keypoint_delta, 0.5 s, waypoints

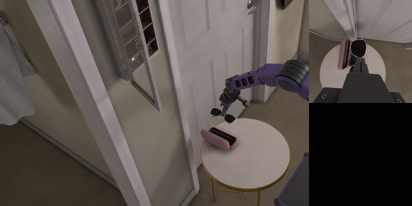R 115 1289 1161, -21 96 18, 62 -2 79, 2. Camera 2083, -13 70 70, 98 18 0

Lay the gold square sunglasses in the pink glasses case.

R503581510494499489501501495
